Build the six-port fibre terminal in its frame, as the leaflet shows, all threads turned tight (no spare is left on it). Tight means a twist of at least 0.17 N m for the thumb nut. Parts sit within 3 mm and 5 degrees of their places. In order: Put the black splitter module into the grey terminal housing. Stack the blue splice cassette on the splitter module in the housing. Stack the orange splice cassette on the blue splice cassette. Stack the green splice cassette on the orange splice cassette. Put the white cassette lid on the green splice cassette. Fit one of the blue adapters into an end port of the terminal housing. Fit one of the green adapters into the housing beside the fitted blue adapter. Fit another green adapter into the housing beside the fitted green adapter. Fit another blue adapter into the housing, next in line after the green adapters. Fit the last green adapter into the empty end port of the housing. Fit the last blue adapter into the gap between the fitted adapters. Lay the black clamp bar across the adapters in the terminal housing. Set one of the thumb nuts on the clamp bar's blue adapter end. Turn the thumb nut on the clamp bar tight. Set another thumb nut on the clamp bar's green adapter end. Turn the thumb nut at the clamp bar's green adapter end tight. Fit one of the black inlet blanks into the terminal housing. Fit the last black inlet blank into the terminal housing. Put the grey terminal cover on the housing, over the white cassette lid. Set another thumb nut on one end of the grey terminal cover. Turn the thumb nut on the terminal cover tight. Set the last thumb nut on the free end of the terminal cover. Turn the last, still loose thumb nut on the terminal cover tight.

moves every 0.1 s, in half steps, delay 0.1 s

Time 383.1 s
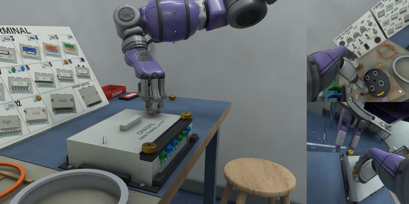C514 R498542404500600500544500410018t515527624i524560625m506561625r490540566e554483424 L446497287500600500591500458096t515512623i521394624m504394625r487393622e511440215

R498500499500514500500t502526491i498487496m499489495
R498500499500532500500i497487495r500500497
R498500499500556500500t502525491m499489495r500500497
R500500500500574500500t503527489i497486494m499488494
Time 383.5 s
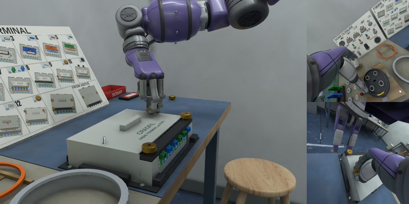C514 R497542404500600500535500406014t515531624i524558625m506561625r490540562e556483425 L446497287500600500591500458096t515512623i521394624m504394625r487393622e511440215

R498500499500584500500t503529488m500487494r500501497
R498500499499588502500t504530487i497485494m500486493
R499500502500588503500t504531486r500501497
R499500502500588503500t505532486i497485494m499485493
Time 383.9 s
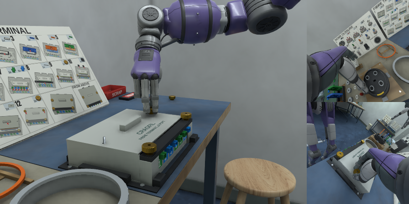C514 R498542404501600500480501402013t515531624i524558625m507561625r490541559e571487429 L446497287500600500591500458096t515512623i521394624m504394625r487393622e512440215

R499500502500586500500i497484493m498483492r500501498
R499500502500588500500
R499500502500590500500
R500500500499588502500t508532486r500501500
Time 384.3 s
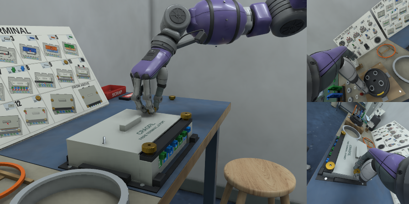C514 R498542404501600501427501432012t512532624i525557625m505561625r490542556e586488431 L446497287500600500591500458096t515512623i521394624m504394625r487393622e512440215

R499500502499588502500t510529487i496486494m501485493
R499500502500590500500t510522492i496490496m501489495r500501499
R499500502500588500500t511523491i496489496m501487494
R499500502502588501500t513526489i496487495m500485493
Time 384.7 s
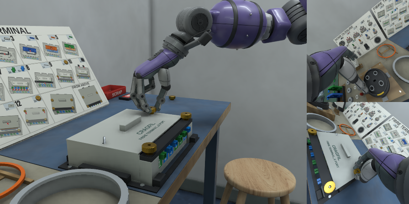C514 R498542403500600500401500487011t510533623i525556625m505562625r490543556e593494426 L446497287500600500591500458096t515512623i521394624m504394625r487393622e512440215

R499500504502568501500t514530487i496486494m500482491
R500500500500484500500t515531486i495486494m499481491
Rr500500501
Rt516531485m499481490
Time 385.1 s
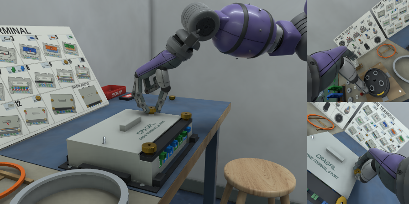C514 R497542403500600500402500520011t509533623i525556625m506562625r490544555e594501419 L446497287500600500591500458096t515512623i521394624m504394625r487393622e511440215

hold
Ri497484492m502483491
R500500503t511523491i498488495m502487494
Rt503507499i499497499m500496499
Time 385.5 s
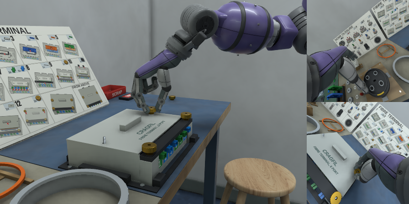C514 R497542403500600499400500510011t511533623i524557625m504561625r490544556e594498422 L446497287500600500591500458096t515512623i521394624m504394625r487393622e511440215

Rt499500500i499501500m498500500
Rt500499500i499501500m498501500
Rt501499500i499502500m499501500
Rt501498500i499502500m499502500
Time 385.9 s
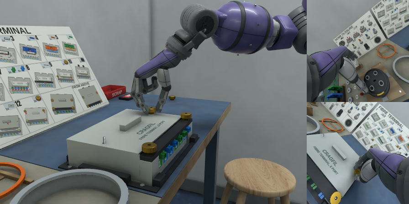C514 R497542403500600499400500510015t510531624i524559625m503563625r490544556e594498422 L446497287500600500591500458096t515512623i521394624m504394625r487393622e511440215

Rt502494500i500508500m500506500r500499502
Rt503494500i500510500m502506500r500498505
Rt503496501i500510500m503503500r500497507
Ri500503500r500498506
